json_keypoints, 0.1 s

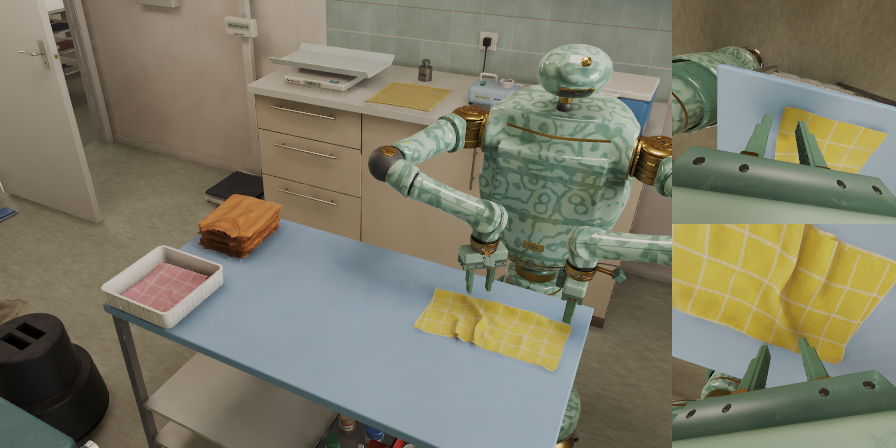R 385 -82 62, 0 1 -100, 60 -80 -1, 40. L 357 141 42, -1 -1 -100, 100 1 -1, 34. Base. Camera 1611 196 1001, -74 -42 -52, -49 87 -2
{"right": {"points": [384.4, -83.3, 182.5, 366.7, -58.0, 62.7, 403.0, -105.9, 62.3]}, "left": {"points": [357.7, 141.6, 161.9, 383.5, 141.1, 41.6, 329.5, 140.7, 42.1]}, "base": [0.0, 0.0, 0.000]}

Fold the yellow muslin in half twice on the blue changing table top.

{"right": {"points": [381.4, -97.7, 183.0, 361.6, -77.4, 63.0, 402.8, -117.0, 63.0]}, "left": {"points": [357.6, 140.6, 160.4, 383.1, 140.7, 40.1, 329.1, 140.0, 40.7]}}
